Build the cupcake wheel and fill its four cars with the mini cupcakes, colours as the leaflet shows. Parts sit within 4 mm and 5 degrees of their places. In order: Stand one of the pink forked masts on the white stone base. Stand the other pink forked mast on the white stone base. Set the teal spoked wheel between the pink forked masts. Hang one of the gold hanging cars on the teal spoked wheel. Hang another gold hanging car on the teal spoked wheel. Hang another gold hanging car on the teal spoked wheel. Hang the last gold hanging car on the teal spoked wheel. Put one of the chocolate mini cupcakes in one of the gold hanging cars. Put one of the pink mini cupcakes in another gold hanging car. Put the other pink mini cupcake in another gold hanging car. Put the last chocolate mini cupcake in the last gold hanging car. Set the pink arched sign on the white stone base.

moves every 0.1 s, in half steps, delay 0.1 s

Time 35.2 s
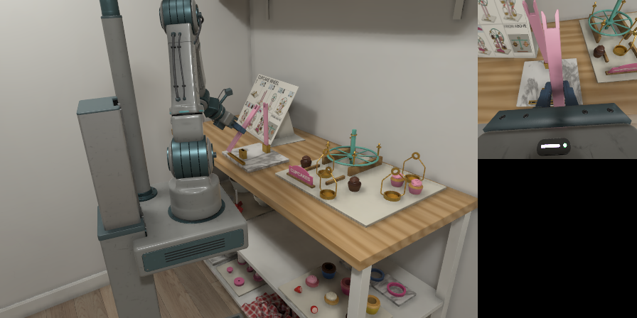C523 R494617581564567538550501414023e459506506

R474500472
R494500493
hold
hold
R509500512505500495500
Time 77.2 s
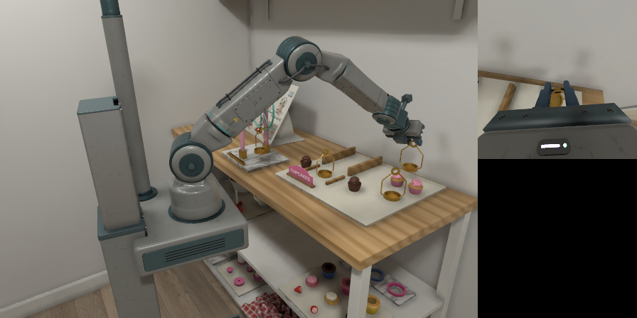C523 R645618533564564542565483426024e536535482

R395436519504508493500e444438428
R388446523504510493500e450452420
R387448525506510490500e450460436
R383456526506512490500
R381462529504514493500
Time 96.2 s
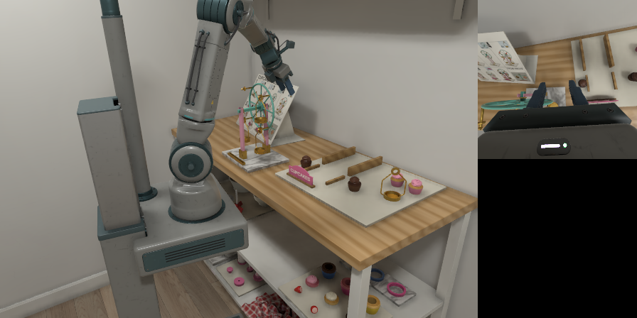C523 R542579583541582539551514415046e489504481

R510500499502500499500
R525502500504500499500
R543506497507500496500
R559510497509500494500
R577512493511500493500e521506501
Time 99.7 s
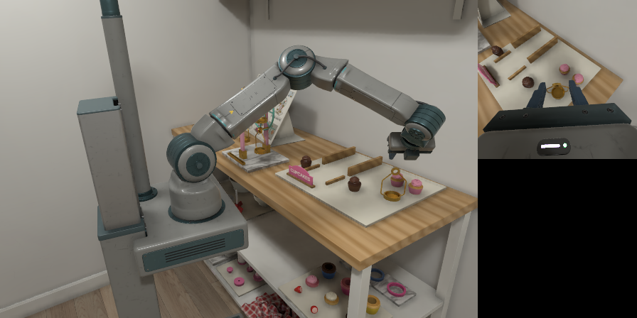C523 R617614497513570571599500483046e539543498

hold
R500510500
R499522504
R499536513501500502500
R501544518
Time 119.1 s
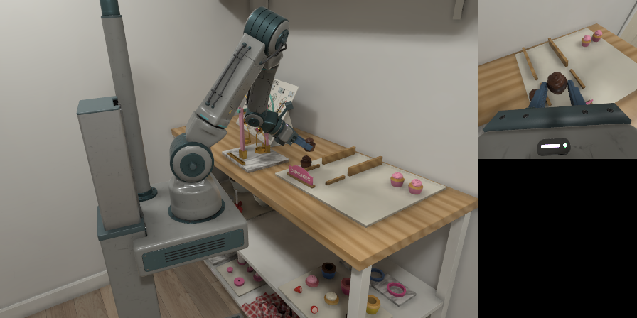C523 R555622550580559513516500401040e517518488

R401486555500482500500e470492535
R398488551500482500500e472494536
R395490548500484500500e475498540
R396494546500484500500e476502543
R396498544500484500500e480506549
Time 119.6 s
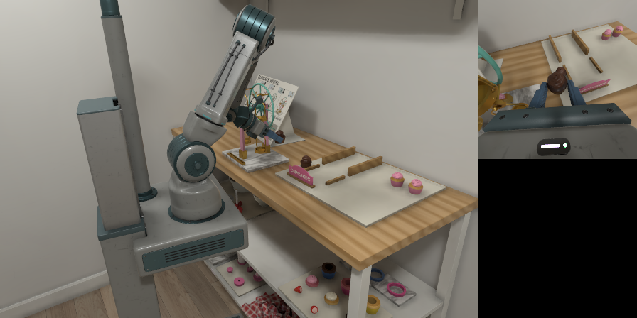C523 R529619564577558525531500405040e510516498

R396506546500482500500
R399514547500482500500
R415528547499484502500
R437542543499486502500
R470550535500490500500
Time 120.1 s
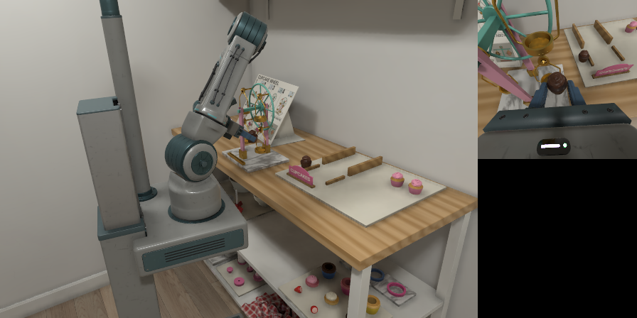C523 R505622575572559536544500410040e505521513

R494548524
R507534513e520534528
R507520504
R504508501
hold
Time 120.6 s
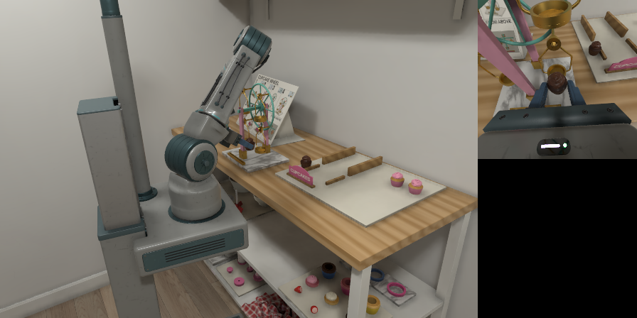C523 R503631580571559538547500412040e508530524

hold
R512500505
R522498513
R534498518
R538500519
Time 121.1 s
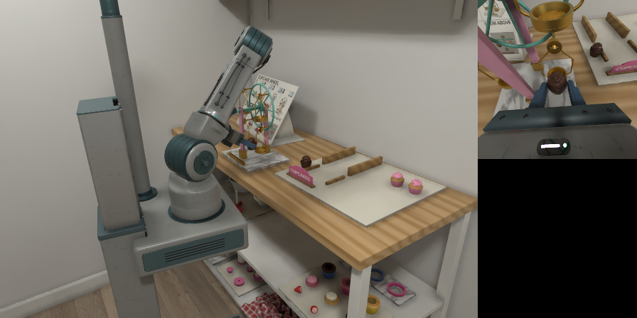C523 R506631582571559538547500412040e509530523

R539500521
R536502520
R526512512
R512520507
R503518503500498500500
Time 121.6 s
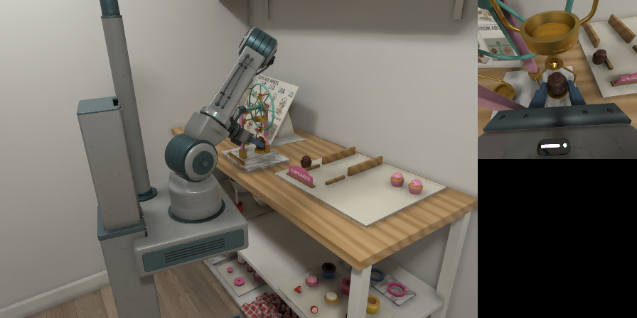C523 R515633586571559538547500412040e513531521

R500512500
hold
R500502500
hold
hold
hold
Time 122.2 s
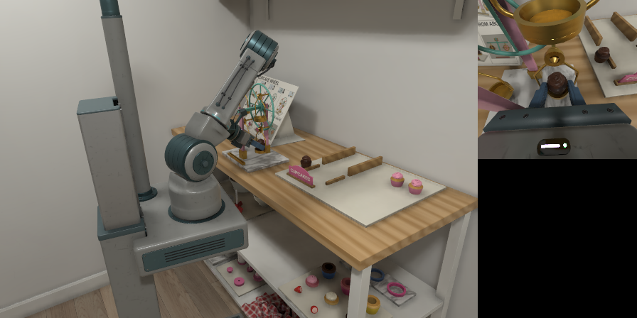C523 R515635586571559538548500412040e514534523

R500500500500500500504
hold
hold
hold
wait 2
R497498497
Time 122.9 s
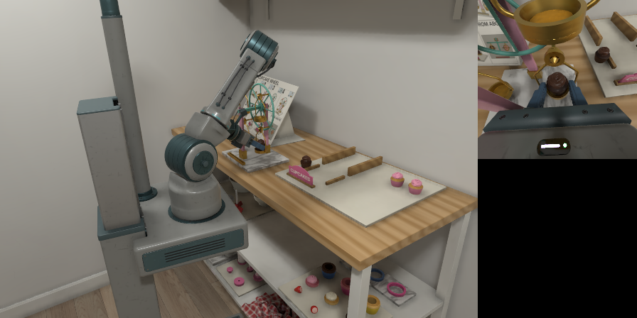C523 R515635586571559538548500412044e514534523

R492498494e502502499
R486496493
R483496492
R483492490
R480492489
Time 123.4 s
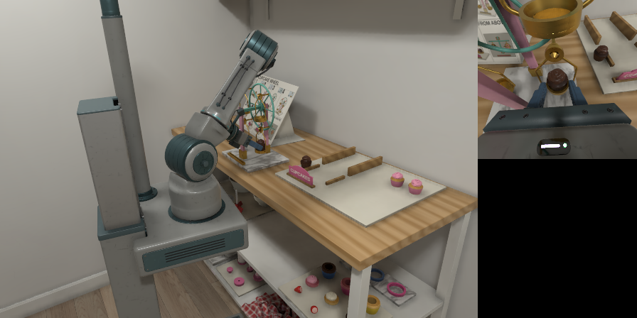C523 R512635585571559539548500412044e513533523

R471488483
R457480478500502500500
R447466470500506500500e470474495
R448456466500508500514e468468488
R478454462500510500500e477462469
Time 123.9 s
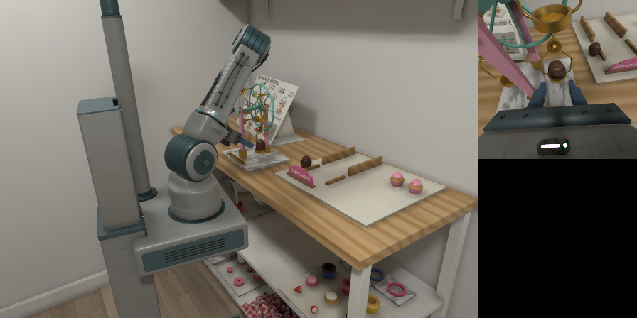C523 R502629579572559537546500411044e508529523

R514456459500510500500e489456449
R559464458498510501500e505456431
R591472460498510501500e514460420
R612480463500510500500e520470418
R622486462500510500500e521478422
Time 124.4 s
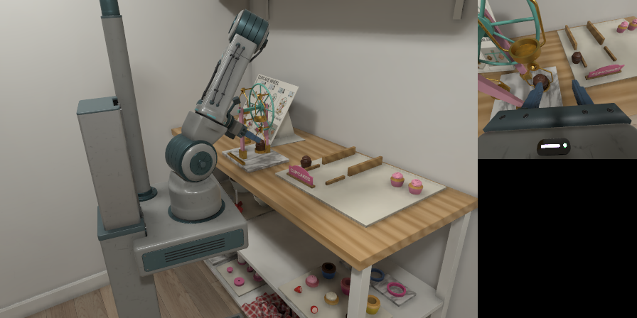C523 R513620569575559530538500408058e506519509

R626492461500512500500e523484430
R628498459500512500500e525492438
R628504459500512500500e530500447
R628508459500510500500e534508454
R626512459499510498500e537514459
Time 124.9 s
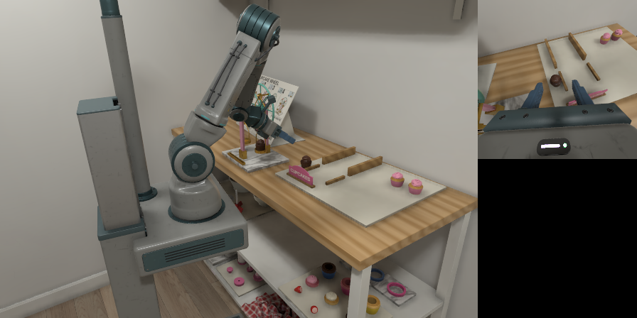C523 R545619559577559523528500404058e512516492

R625516457499512498500e542520462
R623520456502512499500
R622524454502512499500
R619528448500512500500
R615530443500512500500
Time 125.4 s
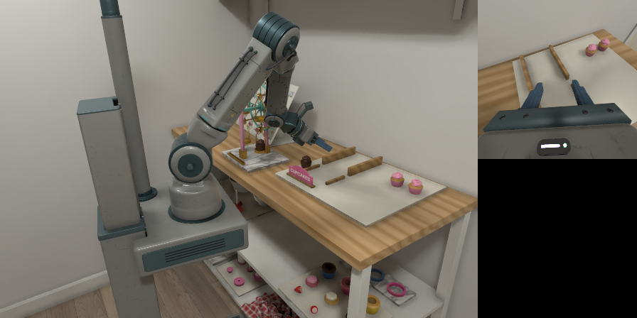C523 R576624548579559515519500402058e522521483

R609530433500510500500e544534462
R602532424499512498500e542536456
R595534420499512498500
R588536424500510500500
R577532439500508500500
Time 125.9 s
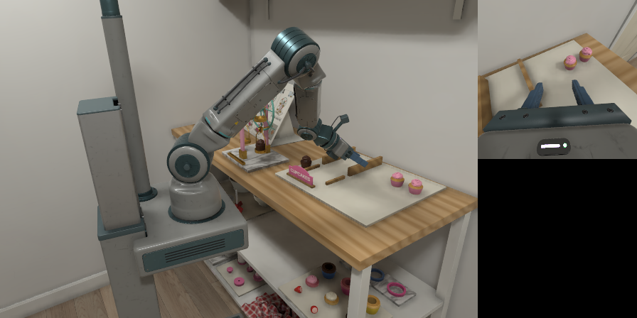C523 R603633530580559507508499400058e533530473

R566528458
R546522480
R529516491500502500500
R516510498
R511506501
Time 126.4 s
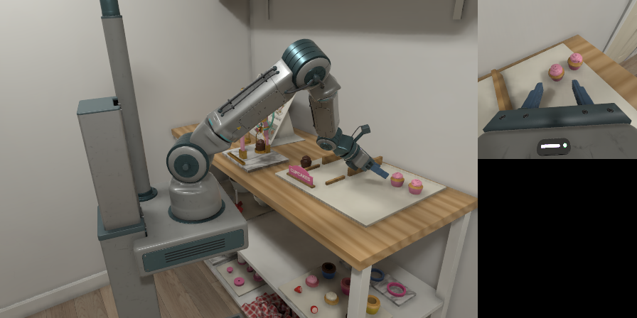C523 R616639522580559504505500400058e539537469

hold
hold
hold
hold
R511508501
R521518503
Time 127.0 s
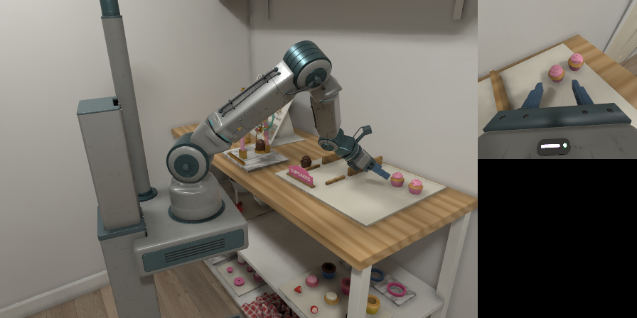C523 R617639522581559504505500400058e540538469

R534528504502500499500
R542532503e529542499
R542532502
R536526503
R523516502
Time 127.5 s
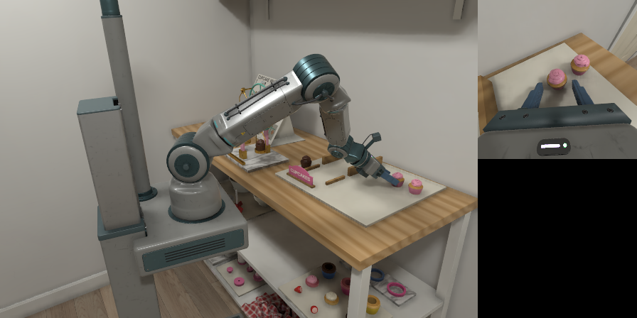C523 R626646523581559504505500400058e545546470

R515508500
hold
hold
hold
R500500500500500500482
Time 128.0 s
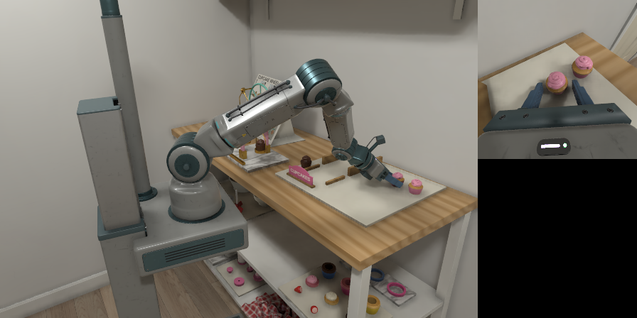C523 R629648523581559504505500400058e547549470

hold
hold
hold
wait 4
R498488501
R496474501
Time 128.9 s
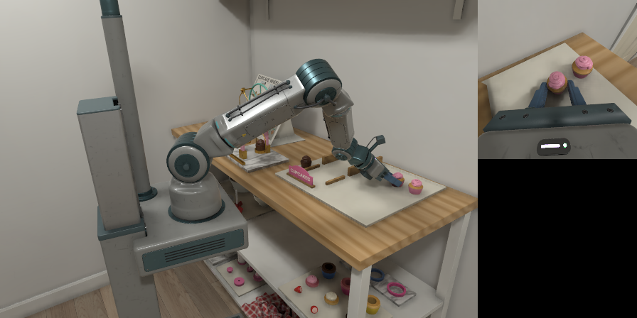C523 R629648523581559504505500400041e547549470

R487460505500498500500
R476454510
R457458517500496500500
R444462523
R444472523500498500500e478468502
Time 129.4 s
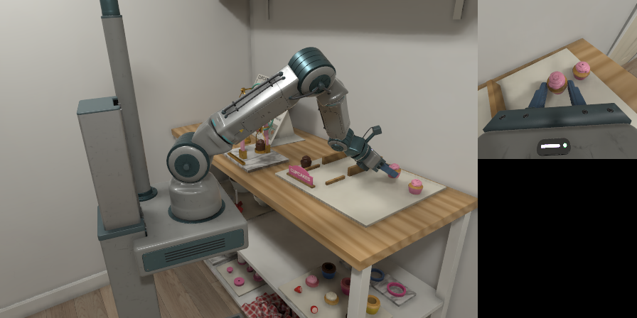C523 R624639525581559506507500400041e542541471

R455480518500498500500
R475492508
hold
hold
hold
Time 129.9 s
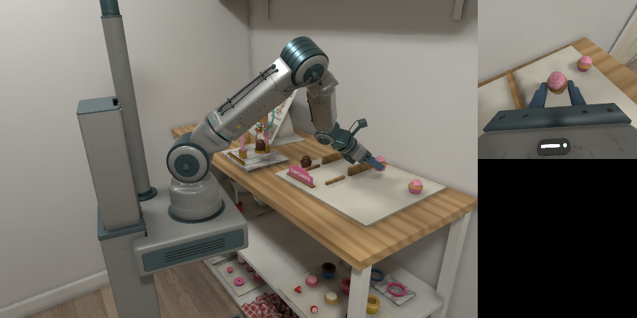C523 R614635528581559507508500400041e538536471

hold
R489496505
R478492510
R458486523500498500500
R443482534
R425478546500496500500
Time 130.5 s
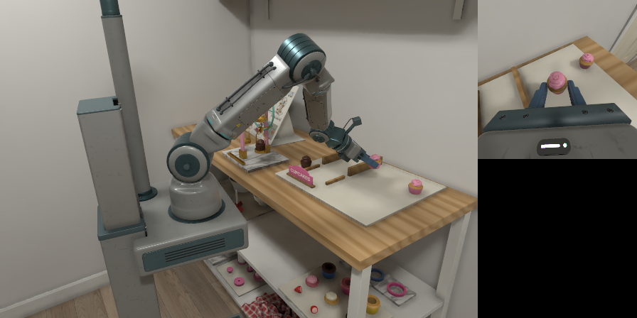C523 R609633531580559508509500400041e537534473

R415476555500494500500
R408476561500492500500e471474530
R406476561500492500500e471476530
R403478556500492500500e469476531
R400480553500492500500e467476533
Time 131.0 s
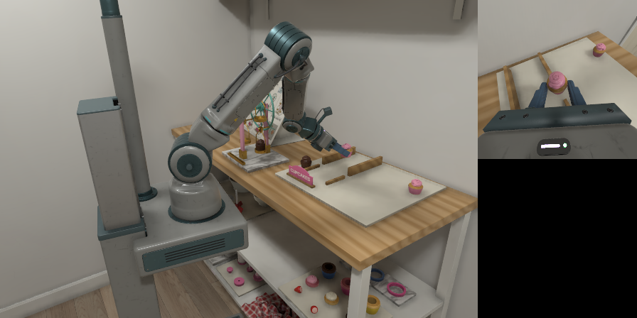C523 R587627546580559512515501401041e529527480

R396482546500492500500e467476533
R395482542500492500500e465478532
R392484536500492500500e464478530
R390486531498492501500e464480530
R391486526500492500500
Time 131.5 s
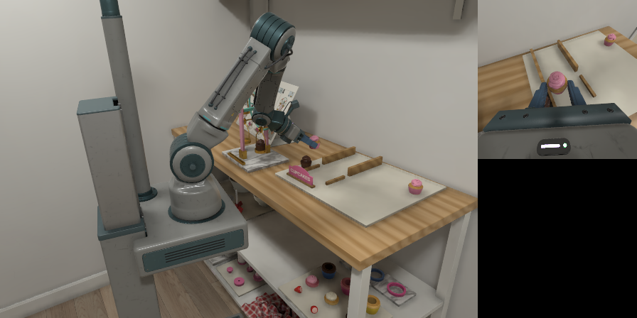C523 R560623557579559518522500402041e521521489

R391486524501492502500
R389488525501492502500
R389488527500494500500
R390490529500494500500e472498544
R390490531500492500500e475502546
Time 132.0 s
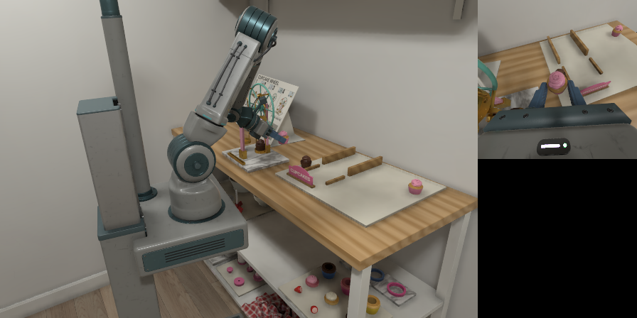C523 R532619563578559523528501404041e511517497

R391490534498492501500e474506550
R393490540498492501500
R394492546500492500500
R397494549500492500500
R402494559500492500500
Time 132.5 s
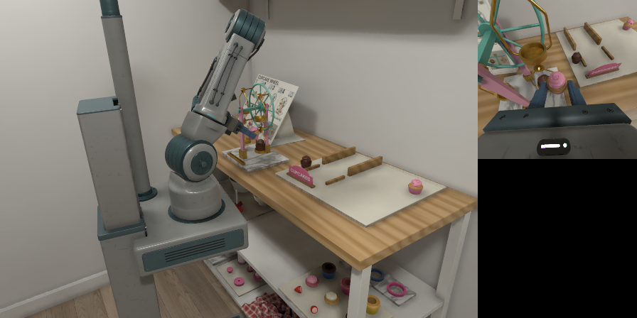C523 R505617573576559529535500406041e504519511

R406496566501492502500e472532569
R414500574501492502500e475540571
R422506582500490500500e473544571
R440518586500490500500e472548569
R460530585500490500500e481552563
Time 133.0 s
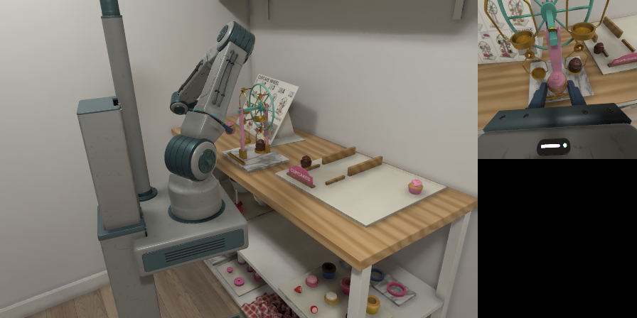C523 R484617590574559533541500409041e496527529

R497546575502492499500
R525554564502492499500
R539550546
R539538529
R529524515
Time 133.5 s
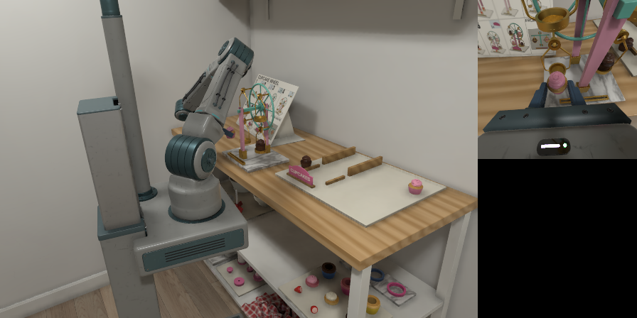C523 R484628608572559538546500411041e495539541

R519514508500498500500
hold
hold
hold
R512500505
R523500510e517506495
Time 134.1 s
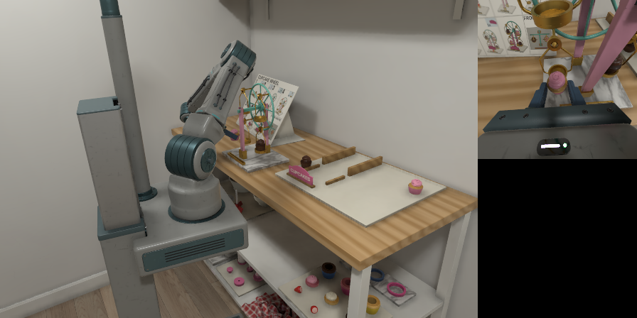C523 R487631610571559538547500412041e497541541

R535500516
R539500517
R540502519
R536504520500498500500
R524512514
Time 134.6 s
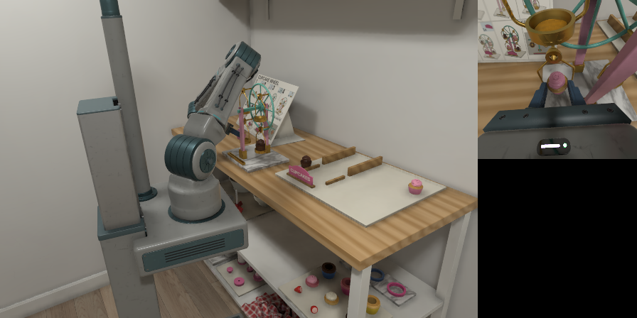C523 R495631613571559538547500412041e501543540

R512520505
R502518501
R500512500
hold
hold
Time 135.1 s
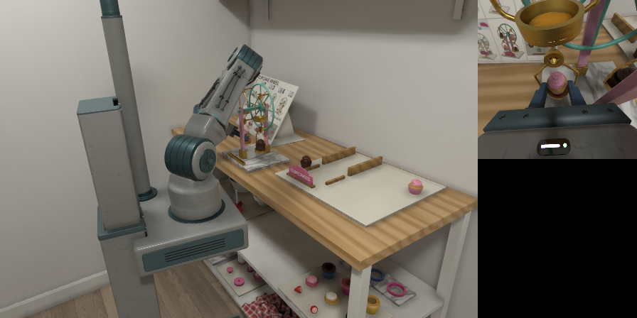C523 R499635615571559539548500412041e503545541

hold
R500500500500500500504
hold
hold
hold
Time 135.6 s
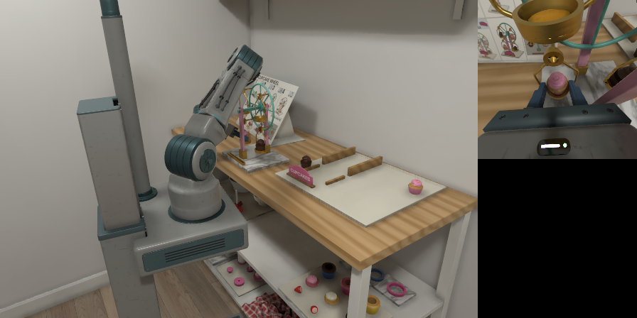C523 R499635615571559539548500412045e503545541

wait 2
R497498497
R493498496
R488496493
R483494490e500498500
R480492487
R476490486
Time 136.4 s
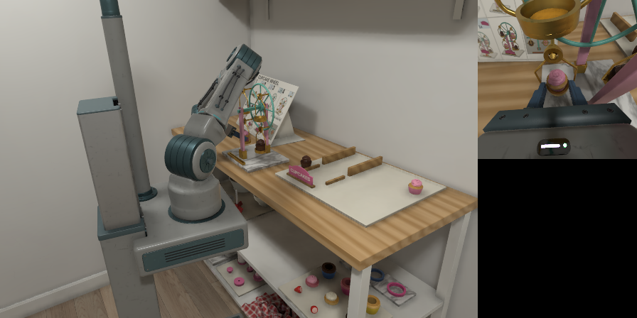C523 R497635614571559539548500412045e502545541

R461482477
R447472464
R444458442499502498500
R451444424499504498513e477450469
R483434409498506494500e491438449
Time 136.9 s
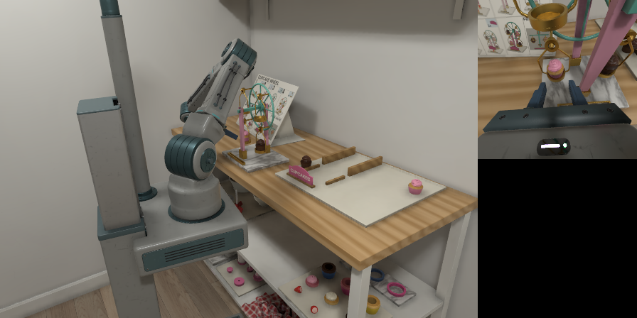C523 R486629606571559539548500412045e497539540

R521428399498508492500e501428425
R561430400497508490500e509422407
R583434406499510488500e510424396
R600442414498512486500e506432395
R607446418496512486500e497438393
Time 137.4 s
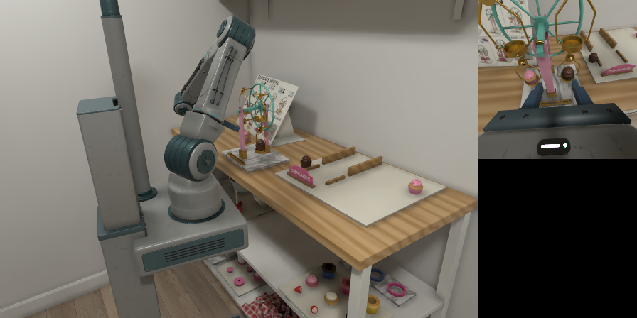C523 R492612583577554534543496410058e497521520

R612450421495512489500e488442391
R614454421493512489500e477448394
R614460421494514491500e464456402
R614466423492514494500
R614472423493512498500
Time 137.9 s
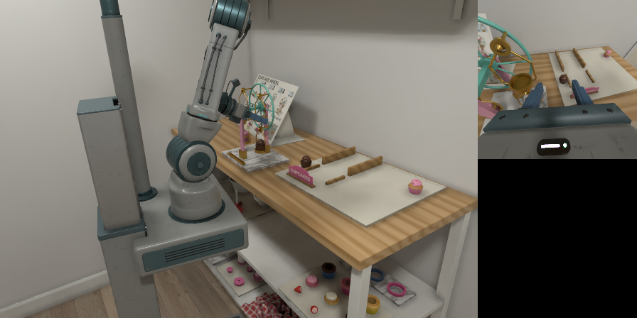C523 R520600562585547524533489406058e492507493

R614478421492510500500
R614486421493510504500
R614494421493508506500
R616500422496506507500
R614506423496504509500
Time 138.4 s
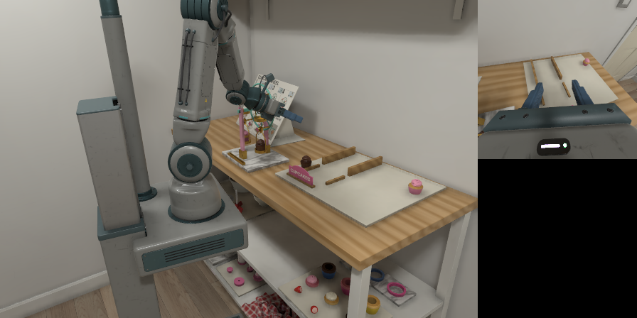C523 R549595542586549513524483404058e479501479

R614512423499502513500
R615518425500498515500
R613526425502496514500e564514459
R612532430505496513500
R612540432507494513500
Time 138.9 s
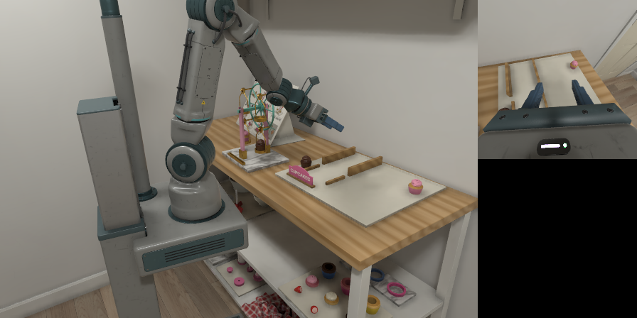C523 R578599523580559512526484405058e487502472

R612546438507492513500
R610556445509492510500
R610564453509494510500
R604578465508494508500
R597586477508494506500
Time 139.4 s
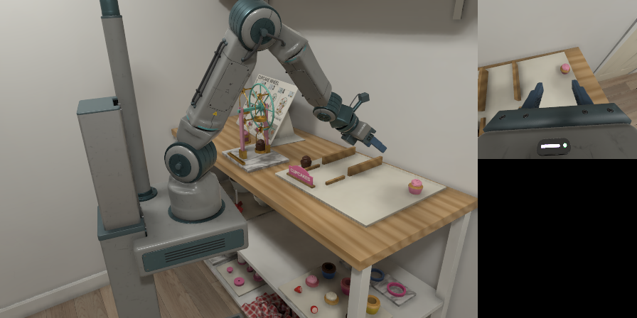C523 R603610509573565520532493405058e511513457

R583592487505496505500
R570586498505498503500
R548572508
R532554510
R519532510500500500500
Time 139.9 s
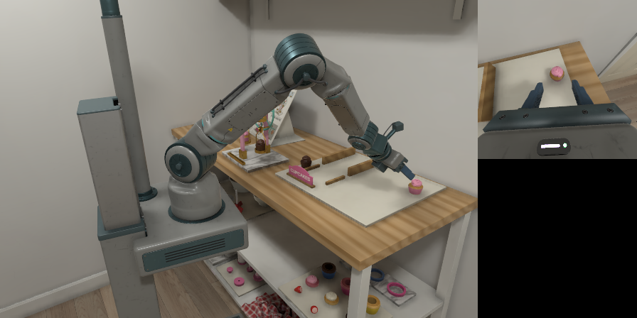C523 R625631504569568526535500406058e533534449

R510518508
hold
hold
hold
R505510505
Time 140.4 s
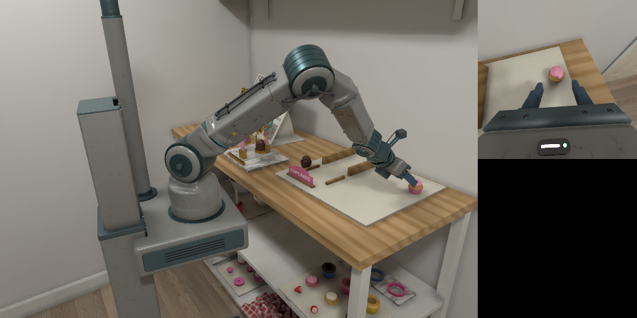C523 R628638505569568526535500406058e537538449

R514520507
R525534510
R535536514
R533536514
R528528511
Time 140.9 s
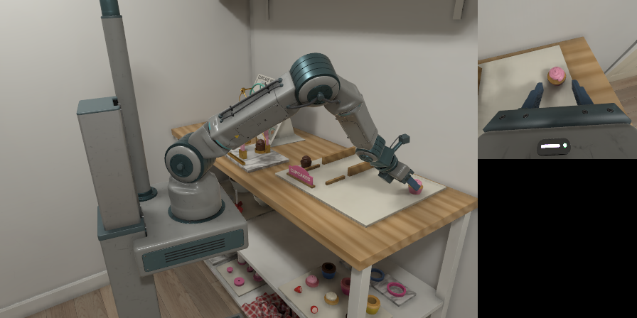C523 R633643507569568526535500406058e542544451

R519518508
R512510505
R505504503
hold
hold
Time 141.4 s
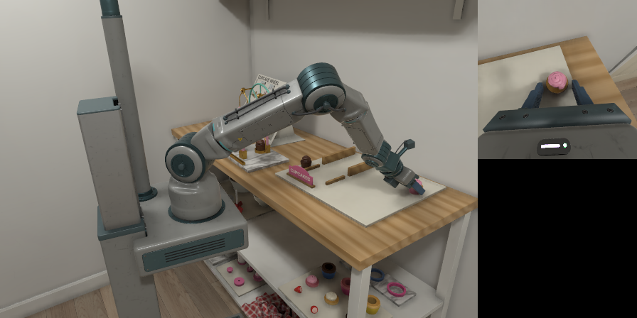C523 R638648509569568526535500406058e545549453

R500500500502500499482
hold
hold
hold
hold
